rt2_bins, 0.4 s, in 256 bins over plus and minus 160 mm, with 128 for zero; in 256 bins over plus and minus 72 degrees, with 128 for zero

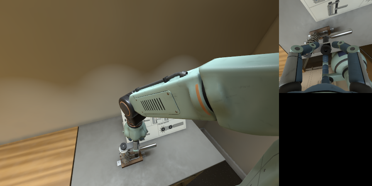R 293 126 1043, 0 0 -100, -72 -70 0, 40, tips 0 -28 147, 25 14 147, -24 14 147. Base. Camera 54 184 1534, 74 -24 -63, -30 -95 0

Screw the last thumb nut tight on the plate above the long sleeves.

0 128 128 128 129 129 210 183 128 128 128 128 128 128 128 128 128 128 128 128
